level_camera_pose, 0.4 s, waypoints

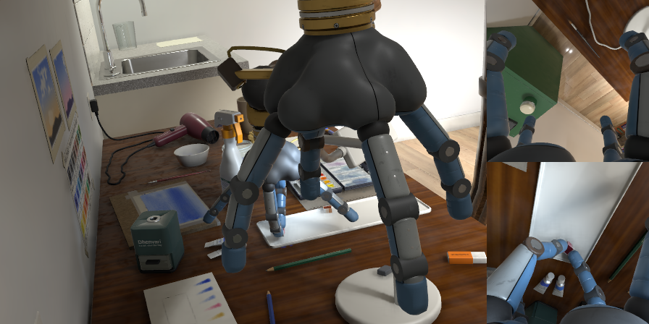R 10 499 989, 0 100 0, -22 0 -98, 9, tips 0 -15 179, 146 0 157, 0 14 180, -146 0 158. L 69 237 448, 0 100 0, -23 0 97, 195, tips 0 110 179, 110 0 179, 0 -110 179, -110 0 179. Base. Camera 526, -4 34 94, 99 12 0
R503625497500600500478500402009t500500500i500500500m500500500r500500500 L517559362500600500477500597195t500500500i500500500m500500500r500500500 B500500500

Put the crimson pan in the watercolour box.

R503625497500600500478500402000t500506496i495500504m500490495r509500507
